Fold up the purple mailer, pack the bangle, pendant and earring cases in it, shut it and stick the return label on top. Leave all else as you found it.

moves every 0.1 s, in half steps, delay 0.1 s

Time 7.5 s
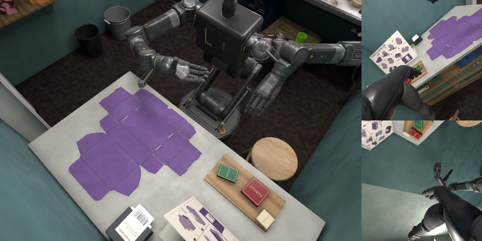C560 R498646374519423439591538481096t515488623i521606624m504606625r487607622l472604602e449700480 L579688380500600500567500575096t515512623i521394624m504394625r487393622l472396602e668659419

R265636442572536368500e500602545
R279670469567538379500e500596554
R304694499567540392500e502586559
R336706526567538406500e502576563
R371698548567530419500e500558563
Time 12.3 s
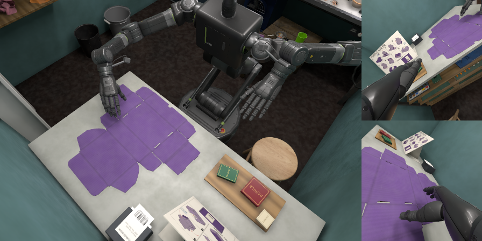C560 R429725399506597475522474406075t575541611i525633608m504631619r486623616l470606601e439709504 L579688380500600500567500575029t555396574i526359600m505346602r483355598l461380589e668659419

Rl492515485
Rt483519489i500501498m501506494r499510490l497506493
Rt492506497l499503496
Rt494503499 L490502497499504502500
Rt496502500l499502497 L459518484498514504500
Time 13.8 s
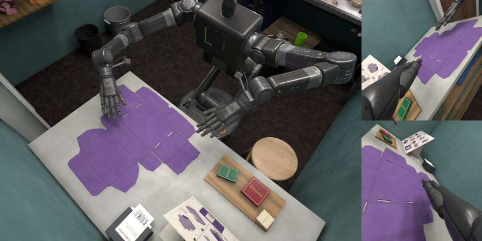C560 R429727399506597475522474406029t556604574i527643597m505654602r482645598l461621588e439709504 L538708362489599499592511537029t555396574i526358599m505346602r483355598l461380589e639652390

L406542460496530512500
R501502503 L406540460495530511500i500498498
R501502503 L406542460496530509500i501497496
R501504503 L405542462495530511500i501498497
R501504503 L405544462496530512500i501498497
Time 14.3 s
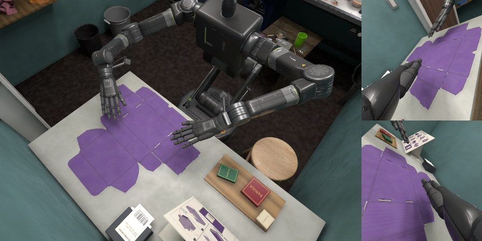C560 R429728399506597475522474406029t556604574i527643597m505654602r482645598l461621588e439710505 L515719352482598500598518513030t555396574i527357597m505346602r483355598l461380589e617661377

R501506503 L407544463496530512500i500498498
R501512503 L413550464497528510500
R501536503 L430564474496522507500i500498497e406546487
R501554503 L453574483497514505500e420518499
R501544503 L477550493i500501500e447496503
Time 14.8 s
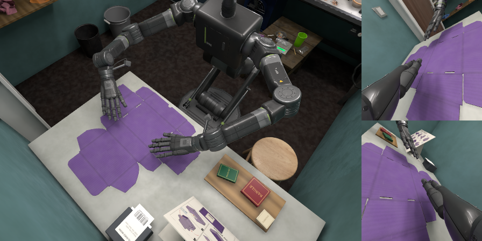C560 R429733399506597475522474406029t556604574i527643597m505654602r482645598l461621588e440713505 L495733343476597503596525490031t555396574i527355596m505346602r483355598l461380589e595674371

L492520498i500501501l499498497
hold
hold
L502498501
hold
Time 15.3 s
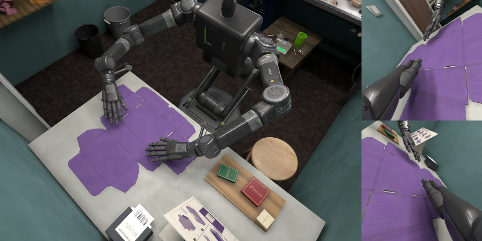C560 R429737399506597475522474406029t556604574i527643597m505654602r482645598l461621588e441714506 L493737342474597503596526489030t555396574i527356596m505346602r483355598l460380589e593674371

hold
R501498503 L503494504
hold
hold
hold
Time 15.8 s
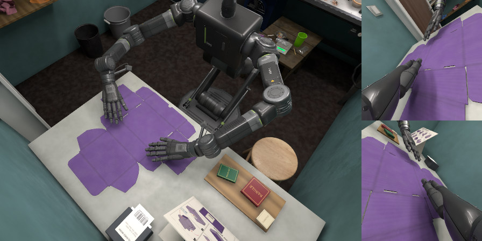C560 R429737399506597475522474406029t556604574i527643597m505654602r482645598l461621588e441715506 L493737342474597503596526489030t555396574i527356596m505346602r483355598l460380589e593673371

R504510520 L505512529500492500500e516498499
R505522536 L510526556500484500500e530494499
R506532541 L515532565499482502500e534496499
R505532531 L511530550499486502500e522500500
R504536520 L508534529e508514497
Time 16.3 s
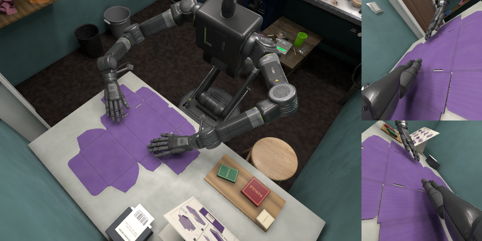C560 R430742405506597475522474406029t556604574i527643597m505654602r482645598l461621588e440717511 L495742351474597500596526498030t555396574i527356596m505346602r483355598l460380589e598672371

R503536508 L504536511
R503534504 L503536504e488520496
R504532502 L504534502m500500499e485508499
R503528504i500499501 L503526504m500502502e485506499
Ri500499502m500496504 L504522502i500502502m500503504r500501501e489504499
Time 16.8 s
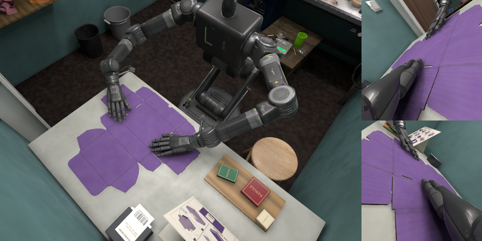C560 R430749407506596472522472407032t556604574i526645594m504657598r482647595l461621587e441721515 L495749354472596499596528500033t555396574i527354594m504343598r482353595l460379588e598675371

Ri501499502l500501498 Li500503504m500503504l500498498e491500500
Ri501498503m500494507r500496504l500501498 Lm500504505r500503503l500498497
R504516502509500500500i501496505m500496505r500496505l499502498 Lm500506507r500504505
Rr500496505l499502497 Li500505506l500499498
Ri500495506m500495506 Li500506507m500506508r500505505l500498497
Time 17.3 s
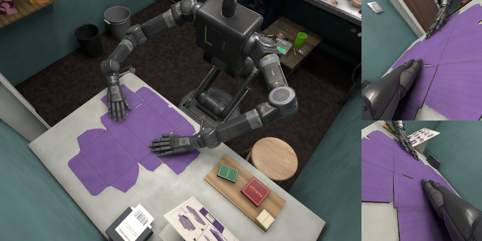C560 R430749407506595471521470407032t556604574i527646594m504657597r482647595l460622586e442722515 L495749354470595499595530500033t555396574i527354593m504343597r482353594l460378586e599676371

Rm500494507r501495506l500501497 Li500506507m500507508r500505506
R508514515511496501500i501494506r501494506l499502497 L513514513503506490500m500508509r500506506l500498496
R522512537511492501500i501494506m500494508r501494507l499502496 L531514531503514490500i500506507r500505506
R533514559511486501500i501494506m500494508 L550514547500520491500i501507507m500509510r500506506l499498497
R541514571509484500500i501495506m501492509r501494507l500499500 L558514558500524491500i501507507r501505506
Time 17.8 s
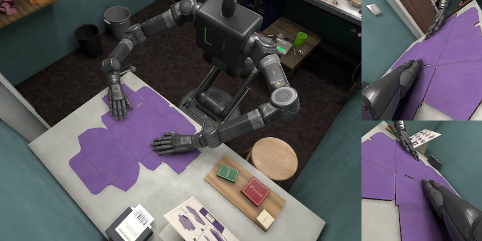C560 R433749412507595471525470408031t556604574i526645595m503656598r481646596l460622586e441722521 L499749357470595501595530494032t555396574i525355595m502344599r481354596l461378586e604677371

R540514573509484500500i501495506m502493508r502494507 L559514561501526489500i502507507m503509510r502505506
R539516571511484501500i502495506m503493508r502494507 L557516560501528489500i502507507m503509510
R540516569511482501500i501494506m503491509r502494506l500500499e498490553 L557516557501528489500i502507508m504509510
R540518569511482501500m503491510l500503496e500488554 L557518557501528489500m505509510
R534518557511486501500i501495506m503491510l500504495 L546518547501524489500m505510510r502504504
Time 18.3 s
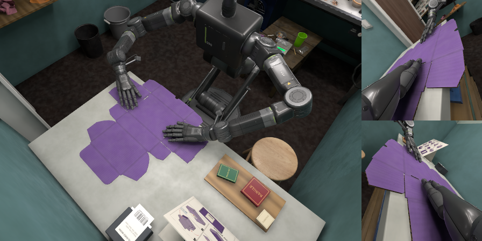C560 R442748427510595472536470411030t556604574i526643597m503654601r482644598l461619590e441721536 L512748370470595506592530476030t555396574i527357597m502346601r481356598l460378587e617678372

Ri501494506r502495505 L527518531m505510510
R510518516509494500500i502495506 Li502506506r503503504
Rm503491509l499502497
R504520506m504491509r503495505 Lr502503503
R506518510 L506518510m504510510
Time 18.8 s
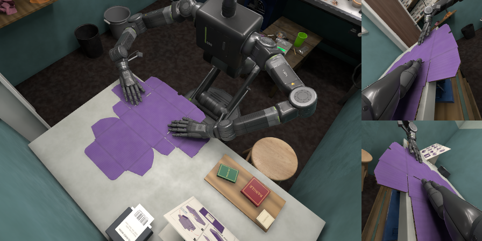C560 R444748431511595472537469412029t556604574i527643597m503654601r482644598l461621588e442721539 L514748373470595508591531473030t555396574i527357597m504346601r482356598l460378587e619679373

R515518523m504490509 L515518523r502503503
R523518538i502496505m504490510r503495506 L525518539i502505505
R530518548i502496504 L532518552r502502503
R530518548512496504500i501494506m503490510 L531518551
R523518536i501495504r501496505 L522518537
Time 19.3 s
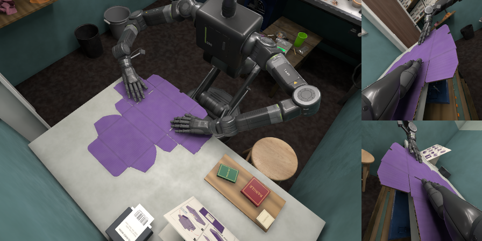C560 R448748438511595471537469412029t556604574i527642598m505653602r483644599l460621588e443719547 L519748380470595508591531473030t555396574i526357597m504346601r483355598l460378586e624678374

Ri501496503 Lr502503503
Ri502497502 Lm503510511
Ri502497502m503491510r502494506 Li503504505
Ri502497502 Lr501502502
R504500506i502497501m503491509r502495505 L505500507m504511511l500498498
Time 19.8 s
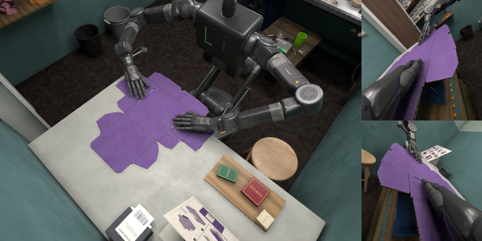C560 R449748439511595471537469412028t556604574i527642599m504653603r483643600l460621588e443719549 L520748382470595508591531473030t555396574i526356597m504346601r483355598l460378586e625677375

R499462506m503492508r502496503e493494488 L506464510i503504504l500499498e491452505
R478442500505496503500i501498499m502492508r501497502e486476484 L513444513i503504504r501502502l500499498e505442513
R442446491495500502500i500502497m501494505r499502497 L526442520i500500499m501509508r499499499e524450519
R413468486487502500500i499502499m498505495r498505495 L541458525i498497496m498496496r499498498l500500501e540470522
R401488484483502498500i498501500m498508492 L547472528i498496496m497493493l500500501e547484523
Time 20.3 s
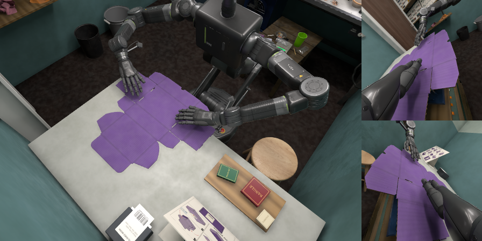C560 R439739438511595470538468413024t556604574i528641598m507645610r483642600l460621588e441716546 L525739385475596508592526471023t555396574i528360600m507357612r483356599l460376584e629669378

R399498483480502499500m498508492 L547480528i498497497m497492492e547494523
R397502483480504499500i499502499r500501499 L547484528m498494494l500500499e548504524
R398502481480504499500i500502499 L547484528l500499498e554508527
R398502481480504499500i500501499 L547484528e553512528
R398500481480504499500 L546484529l500499498
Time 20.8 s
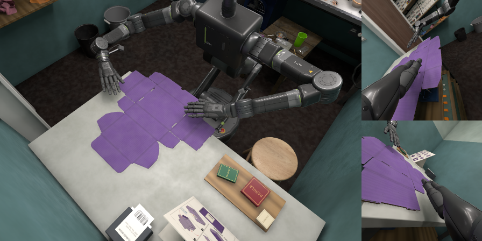C560 R417739433512589456536454418029t556604574i526643597m505653602r483645598l460621588e441720538 L535735391475597508592526470030t555396574i527357597m504347602r483355598l461378586e639669383

R397502483480504499500 L546484529
R418502486485504499500 L538488523
R459502493 L521494512l499498498
R489500499
Ll499498497
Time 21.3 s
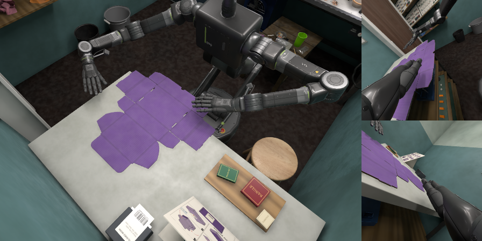C560 R399739429513583445533444424029t556604574i526643597m505653602r483645597l460621588e440719522 L542732396475597508592526470030t555396574i527357597m504347602r483355598l460378587e651676390

L501498503l500498498
Ll500500499
Ll500501501
Ll500501501
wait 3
L504498500
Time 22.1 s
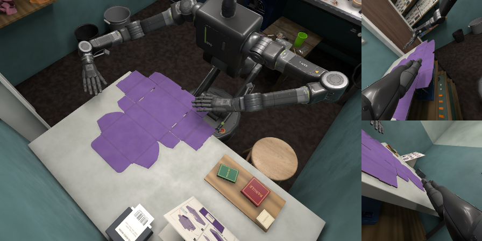C560 R399739429512583445533445424029t556604574i526643597m505653602r483645597l460621588e440719522 L542732396475597508592526470030t555396574i527357597m504347602r483355598l460377585e651676390

L507500499499500502500
L509500495e510510507
L512500495497498501500e513514509
L512500495497498501500e515522510
L513500497498498504500e518536513
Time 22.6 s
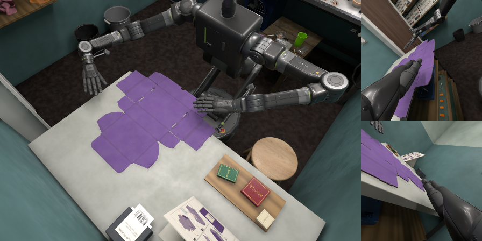C560 R398739429512583445533445424029t556604574i526643597m505653602r483645597l460621588e440719522 L544732395474596506592526471030t555396574i527357597m504347602r483355598l460377585e654680392

R502500501 L512504499e513542509
L505504503498500504500e512544508
L499504506496502503500e506546505
Re497508501 L493502510496504504500e500552500
L488502514498508504500e491556496
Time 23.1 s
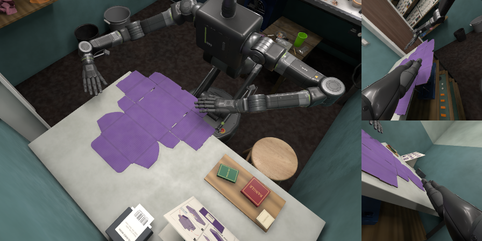C560 R398740429512583445533445423029t556604574i526643597m505653602r483645597l460621588e439720522 L545734395472596505591528470030t555396574i527357597m504347602r483355598l460377585e656691394

L481502520497510505500e482556491
L479504525496512504500e478552487
L477504524495512502500e470550483
L476500522495512502500e469538482
L477498520495512502500e473526482
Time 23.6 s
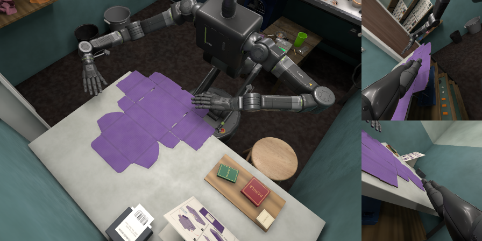C560 R399739429512583445533445424029t556604574i526643597m505653602r483645597l460621588e440719522 L539735400470595504587529460030t555396574i527357597m504347602r483355598l460377585e651703390

L481498520495510502500e476520486
L486496515495508502500e479516488
L489496513e484512492
L495498506497504501500
hold
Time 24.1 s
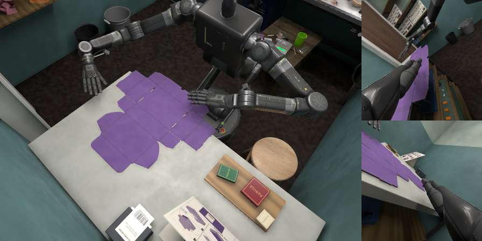C560 R398739429512583445533445424029t556604574i526643597m505653602r483645597l460621588e440719522 L536734403469595503584529454030t555396574i527357597m504347602r483355598l460377585e646706388

L502498501500500500500
hold
hold
R504514488 L503538504
R506532474 L504576506
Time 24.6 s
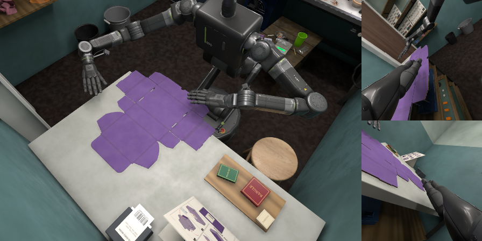C560 R399740429512583445533445424029t556604574i526643597m505653602r483645597l460621588e440719521 L536736403469595503584529454030t555396574i527357597m504347602r483355598l460377585e646707388

R510544462 L506588505
R511540456 L504570502
R518530451499498502500 L502546501
R526520444499496502500 L501530503
R534508436498494504500
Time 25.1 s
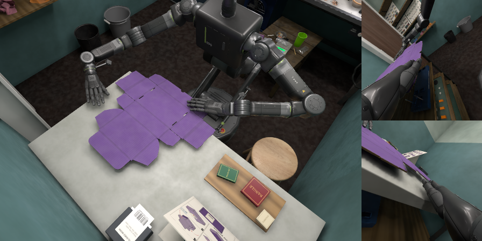C560 R402749417513583445534444424029t556604574i526643597m505653602r483645597l460621588e442722511 L536752404469595503584529454030t555396574i527356597m504346601r482354597l460377585e647711390

R536500433498494504500 L502506501r500501501
R538496432498492504500
R536498437498492504500 L502500501r500502502
R525496459
Lm501501501
